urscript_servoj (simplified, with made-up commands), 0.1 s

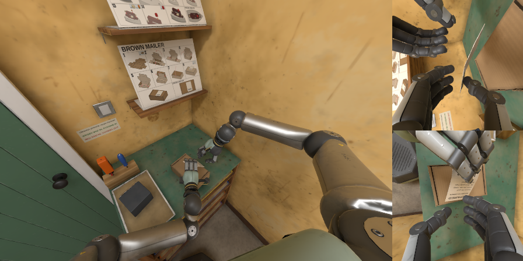R joints 66 52 -74 98 -66 -7 101, 568 -201 1025, 19 35 -92, 84 42 34, 22, tips 0 -21 145, 23 19 146, 0 19 146, -23 19 146. L joints 32 4 -97 83 75 -40 9, 560 -105 1013, 97 -17 -19, -15 25 -96, 18, tips 0 20 145, 23 -15 146, 0 -16 146, -23 -16 147. Torso joints 899. Base. Head -16 41. Camera 136 -25 1634, 72 -21 -66, -28 -96 0
right: servoj([1.1468, 0.9066, -1.2914, 1.7173, -1.1521, -0.1236, 1.7583])
right: rq_move(210)
right: set_thumb([0.000, -0.021, 0.145])
right: set_index([0.023, 0.019, 0.146])
right: set_middle([0.000, 0.019, 0.146])
right: set_ring([-0.023, 0.019, 0.146])
left: servoj([0.5579, 0.0750, -1.6987, 1.4453, 1.3033, -0.6920, 0.1553])
left: rq_move(220)
left: set_thumb([0.000, 0.020, 0.145])
left: set_index([0.023, -0.015, 0.146])
left: set_middle([0.000, -0.016, 0.146])
left: set_ring([-0.023, -0.016, 0.147])
set_torso([0.899])
set_base([0.000, 0.000, 0.0000])
set_head([-0.2787, 0.7143])

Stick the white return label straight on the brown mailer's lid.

right: servoj([1.1844, 0.9140, -1.2752, 1.7431, -1.1992, -0.1038, 1.7939])
right: rq_move(208)
right: set_thumb([0.000, -0.022, 0.145])
left: servoj([0.5778, 0.0808, -1.6888, 1.5133, 1.3381, -0.7226, 0.0830])
left: set_thumb([0.000, 0.019, 0.145])
left: set_ring([-0.023, -0.015, 0.146])
set_torso([0.877])
set_base([0.000, 0.000, -0.0001])
